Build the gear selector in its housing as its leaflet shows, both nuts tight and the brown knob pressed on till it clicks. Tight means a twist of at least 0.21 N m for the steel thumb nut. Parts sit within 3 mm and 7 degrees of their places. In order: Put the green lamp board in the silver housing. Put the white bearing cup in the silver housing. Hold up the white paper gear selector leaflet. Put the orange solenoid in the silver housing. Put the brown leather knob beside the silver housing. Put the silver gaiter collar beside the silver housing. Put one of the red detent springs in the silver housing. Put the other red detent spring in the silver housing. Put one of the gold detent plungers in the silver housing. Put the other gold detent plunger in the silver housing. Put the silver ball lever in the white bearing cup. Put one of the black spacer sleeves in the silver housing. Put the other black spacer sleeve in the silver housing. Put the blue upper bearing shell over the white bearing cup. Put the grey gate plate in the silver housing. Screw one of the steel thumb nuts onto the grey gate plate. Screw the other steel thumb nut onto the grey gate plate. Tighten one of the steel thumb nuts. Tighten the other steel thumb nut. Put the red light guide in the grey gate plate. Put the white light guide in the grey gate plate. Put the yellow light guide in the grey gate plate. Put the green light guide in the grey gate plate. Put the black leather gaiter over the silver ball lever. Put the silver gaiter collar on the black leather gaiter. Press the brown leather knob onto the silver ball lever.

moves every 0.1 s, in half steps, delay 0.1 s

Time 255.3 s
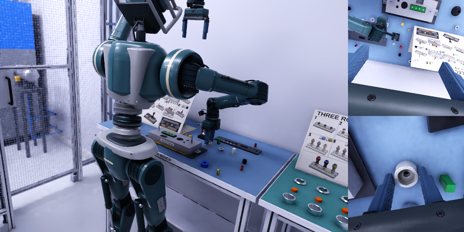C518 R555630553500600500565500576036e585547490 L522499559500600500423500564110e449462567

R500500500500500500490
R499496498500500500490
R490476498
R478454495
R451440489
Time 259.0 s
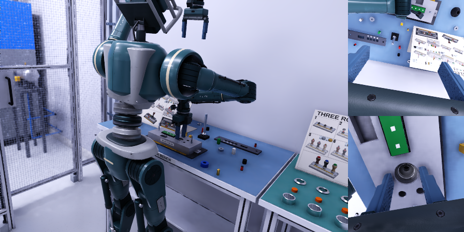C518 R516621543499600500565501576041e578549504 L521499560500600500421500561103e448462567

R517454548507502530500 L454548523494456502460e451506541
R526456567511504541500 L447570527493448504460e444518563
R529454578513504547500 L442578531493442504460e440524569
R531452581514506551503 L442580531494440502500e439532570
R531450581514510551500 L442580528493442501500e437534561
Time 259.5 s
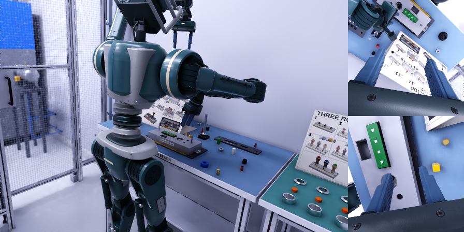C518 R522608559466594510564515576041e583546494 L507515567499600494402500518058e434464580

R533450582513512549500 L442582528493442501500e435536553
R533450582513512549500 L442582531492440499500e433542551
R531448581513514549500 L442580531492442499500e430552551
R531448581513516547500 L445578531493442498500e431560548
R535450578512518545500 L445580531495442497500e428564542
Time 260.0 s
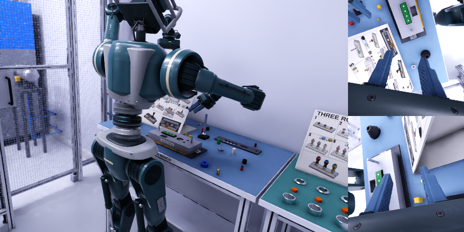C518 R531594581429565526560536571044e582553492 L491538575505599487407500463040e416476595

R532452572509518542500 L445580531495442497500e426572536
R528460561508516535500 L445580531495440497500e422584532
R519470544507512523500 L445580534493440495500e419590522
R511482525503508513500 L446578532495442494500e418598512
L445580531498442494500e418608502
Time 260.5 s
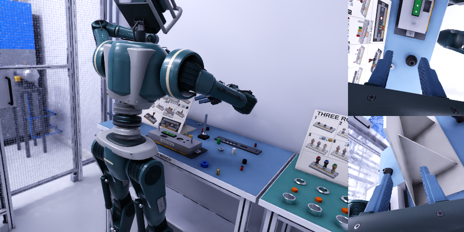C518 R538583597417538540555550567044e577559499 L476560584517598488441500419040e395497604

R500500503 L447580534498442494500e419616487
L451578541498442494500e420606471
L450580550499440493500e424596454
L451578554499442493500e430580442
L448578549499442493500e435564435
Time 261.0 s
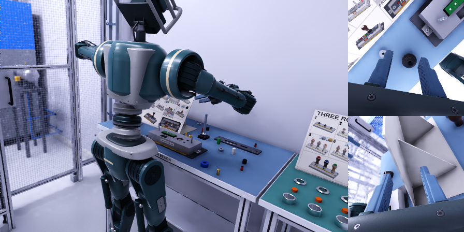C518 R538583598417537541555550567044e577560500 L461583595527596498493500400040e373527599

L444580545502442493500e441548427
L442578533503444495500e449524430
L447576521503448495500e461508441
L458570509502460496500e479490466
L477556498500478497500e494482492
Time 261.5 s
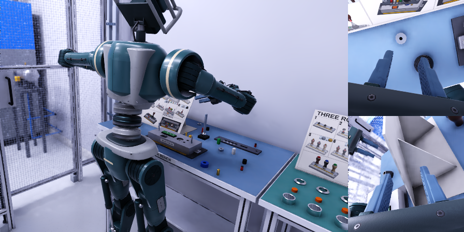C518 R538583597417537541555550567044e577560500 L445605604530594514544500410040e358538580

L492538494502492499500e504486507
hold
L500502500
hold
hold
R487506506
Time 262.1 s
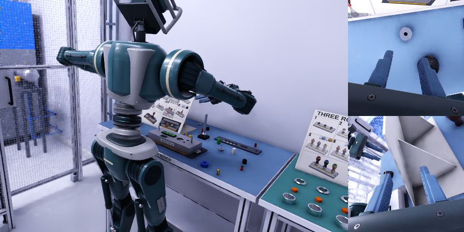C518 R538582597417537541555550567044e577560500 L443611603530594517549500413040e357535580

R472512513
R463516518
R461518519
R459518519
R460518521
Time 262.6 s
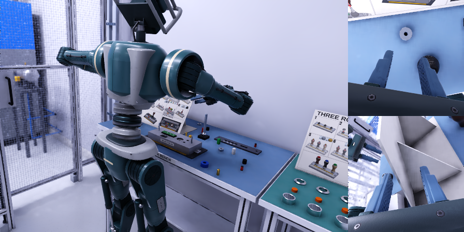C518 R531586601417537541555550567044e574562503 L443611603530594517549500413040e357535580

R465516517
R472512513
R485506507
hold
hold
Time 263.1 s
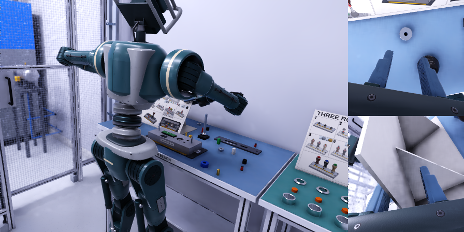C518 R523589605417537541555550567044e570564507 L443611603530594517549500413040e357535580

R502500499501500502460
R500500500501500502460
R500500500500500500460
R500500500500500500467
hold
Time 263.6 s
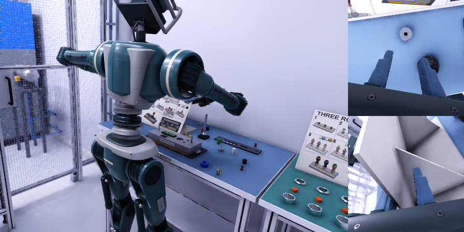C518 R523589605417536541555550567020e570564507 L443611603530594517549500413040e357535580

hold
hold
hold
R501500502
R501478502
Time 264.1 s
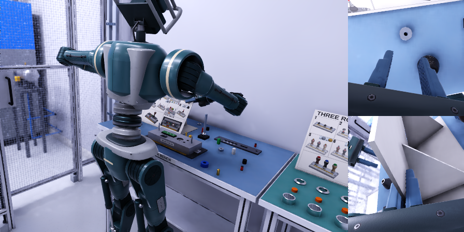C518 R523589605416535541554550567003e570564507 L443611603530594517549500413040e357535580

R503448500
R508416491500502500500
R516398479504502505500
R530396467504502505500
R535400458504504505500
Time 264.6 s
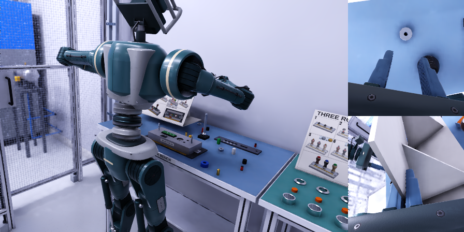C518 R526571602418538542557550566003e575556505 L443611603530594517549500413040e357535580

R538404455
R539410454501504504500e529460454
R546424446501504504500e529464444
R555444435503506503500
R565468425503506503500
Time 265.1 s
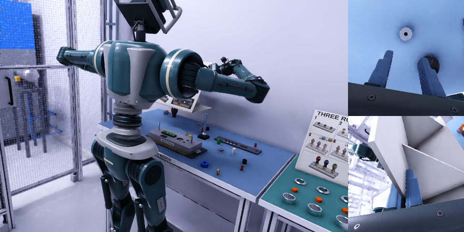C518 R537548588419538545559550563003e585545491 L443612603530594517549500413040e357535580

R569484418503506503500
R568496416503506503500
R568494416503506503500
R571494417501508502500
R571494417501508502500
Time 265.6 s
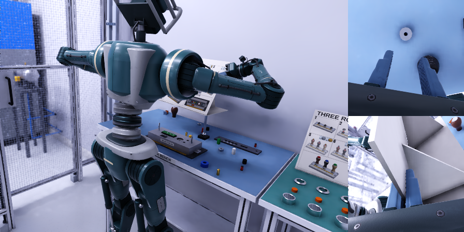C518 R556544565422537550562550560003e589543467 L443611603530594517549500413040e357535580

R571496417503506503500
R571496417503506503500
R572496418501508502500e487478432
R571494417501508502500e484476435
R571494417503508503500
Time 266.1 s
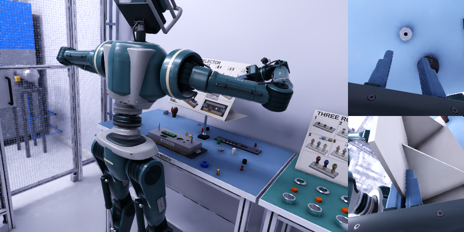C518 R576543541426538555566550556003e586540446 L443611603530594517549500413040e357535580

R572496418503508503500
R574496417501508502500
R572494415501508502500
R571494417503506503500
R568494422504506502500
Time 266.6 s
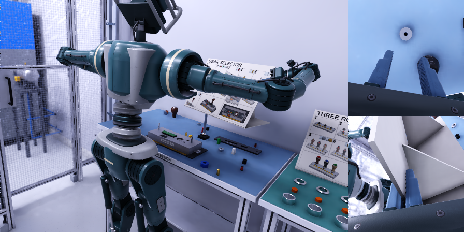C518 R595541518429537560570550551003e582536434 L443611603530594517549500413040e357535580

R556496437503506500500
R541498455501506502500
R520498478
hold
hold
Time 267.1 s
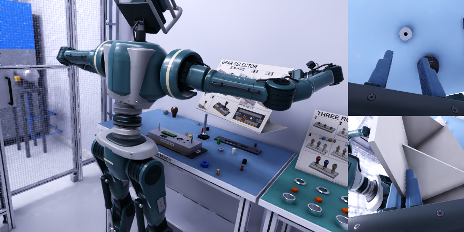C518 R606541505432538563572550548003e581535432 L443611603530594517549500413040e357535580

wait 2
R500498500505500503500 L512502521500494500500
L529506544498490501500
R501498502503500503500 L545508566498484501500
L553510581498480501500
R500498500 L557510586498478501500
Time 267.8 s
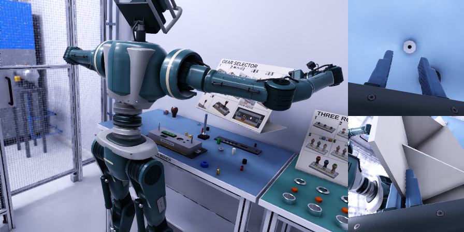C518 R606541505431537563572550549003e581535432 L449613612528594519556500417040e364534590

L558508587500478500500
Re502500499 L558510587500478500500e581486562
L558510587500478500500e587486557
L558508590501476502500
L558510587498478501500
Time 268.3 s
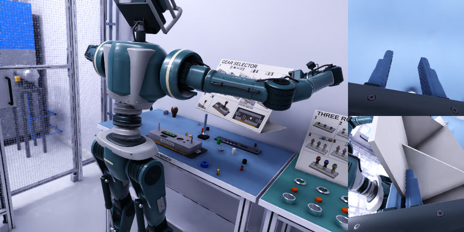C518 R606541505431537563571550549003e581535432 L465615636523594523572500431040e387531609

L558510587500478500500
L558510587500478500500
L558510587500478500500e592508522
L556510589500478500500
L556510589501478502500
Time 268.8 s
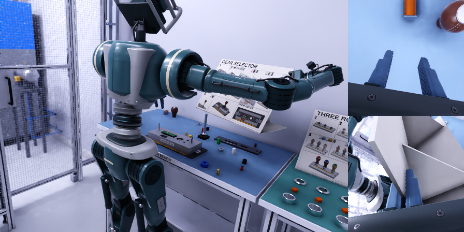C518 R606541505431537563571550549003e581535432 L482618660517595527585499448040e411532618

L554510583500480503500
L543508566500484500500
L527508545500488500500
L512504524
L502502509
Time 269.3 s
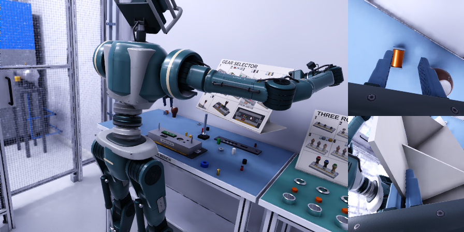C518 R606541505431537563571550549003e581535432 L495621680511595528593500463040e436540617

hold
hold
hold
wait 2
L497500500
hold
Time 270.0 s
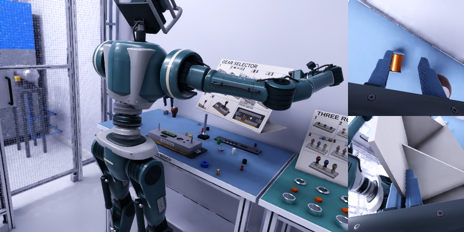C518 R606541505431537563571550549003e581535432 L495621681511595529593500464040e438541617

hold
hold
L488510495500498500500
L477522491500496500500
L478534492500496500500
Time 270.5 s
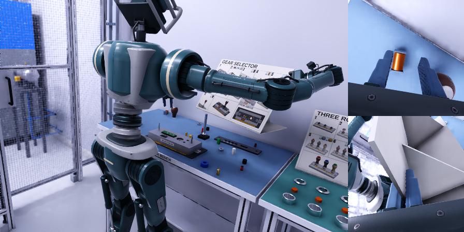C518 R606541505431537563571550549003e581535432 L493622680511595529594500465040e437541617

L488538495
L495538497
L500532500500500500460
L500518500
hold
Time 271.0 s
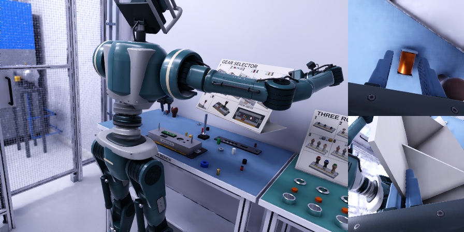C518 R606541505431537563571550549003e581535432 L490632679510595529594500466035e436545617

L500500500
hold
hold
L500496500
L501480492500504500500
L501464476500510500500
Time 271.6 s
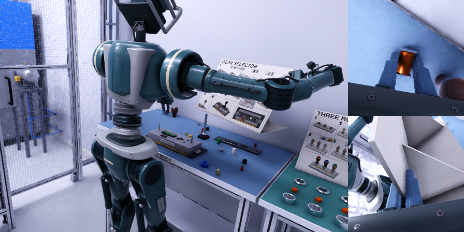C518 R606541505431537563571550549003e581535432 L491631679510595529594500465023e436546617

L500466445500524500500
L502474412500536500500
L503478395500542500500e437458503
L505478394499544498500
L505480391499546498500
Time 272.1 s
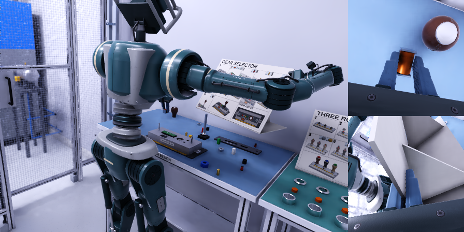C518 R606541505431537563571550549003e581535432 L492623659519595525580500440023e422536619

L503480392500546500500
L503480392498546501500
L503480392498546501500
L503480392500546500500e483486496
L503480392500544500500e493484498
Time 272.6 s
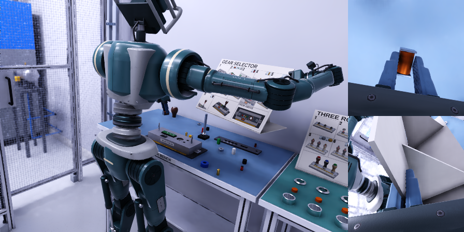C518 R606541505431537563571550549003e581535432 L493618629527595515547500412023e412531618

L503480392500544500500
L502480391500546500500
L501480392498546501500
L502480394498546501500
L502480394500544500500e529486504
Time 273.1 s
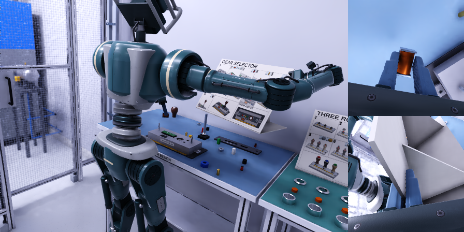C518 R606541505431537563571550549003e581535432 L494612600531595502506500400023e411528618

L501480392500544500500
L501480392500544500500
L499482393498544501500
L500490395498546501500e567496501
L499504396500544500500e580502498
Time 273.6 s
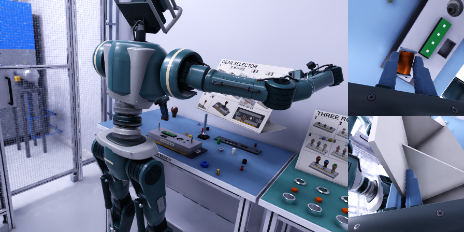C518 R606541505431537563571550549003e581535432 L494607570528595489464500407023e422526619

L499532409499538498500
L499554425497532500500
L500552445498524501500
L500536463500516500500
L500518482
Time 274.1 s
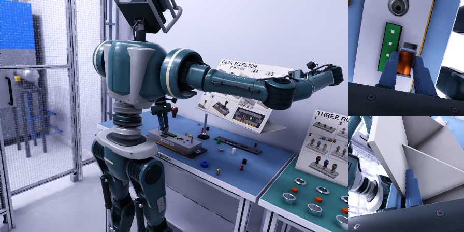C518 R606541505431537563571550549003e581534432 L495617549523595481437500422023e442533617

hold
L500500500
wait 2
L500502500
L500506500500498500500
L500508497
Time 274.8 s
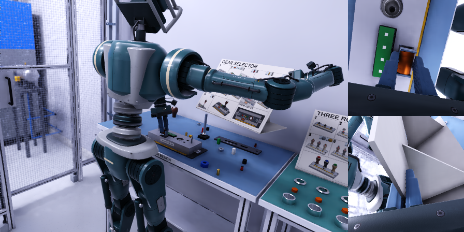C518 R606541505431537563571550549003e581534432 L495619547523595480436500423023e444536616

L500508497500498500500
L500508500500498500500
L500508500
L500508500
L500508500e504502499
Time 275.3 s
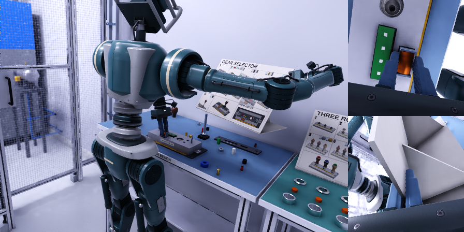C518 R606541505431537563571550549003e581534432 L495621547524595481437500422023e444539616

Le503498500
hold
hold
hold
L500500500500500500510
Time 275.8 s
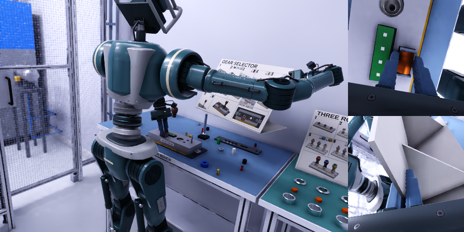C518 R606541505431537563571550549003e581535432 L495622547524595481437500422023e445539616

L500500500500500500506
hold
hold
L500496500
L500478503500498500500
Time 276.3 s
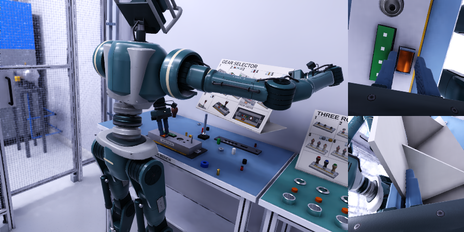C518 R606541505431537563571550549003e581535432 L495622547524595481437500422029e445539616

L500460513500494500500
L506464547500484500500
L512478582500474500500e439464515
L513490599500468500500e431472511
L513494602500466500535e437482506
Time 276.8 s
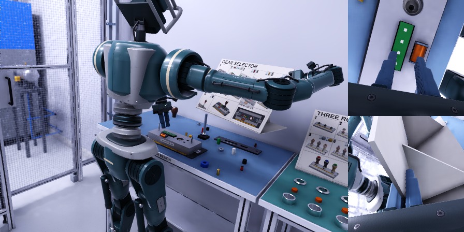C518 R606541505431537563571550549003e581535432 L496615557526595484447500415029e437532618

L512494605500464500500e444482502
L512494605500464500500
L514494606500464500500
L514494603502466499500
L512496605502466499500e477496498
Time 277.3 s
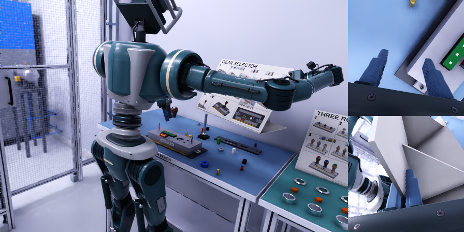C518 R606541505431537563571550549003e581535432 L500613586530595493478499402059e422528619

L512496605500466500500e486494499
L512494605500464500500e494492500
L512494605500464500500e500498500
L511496603501466502500e508502501
L510496604501466502500
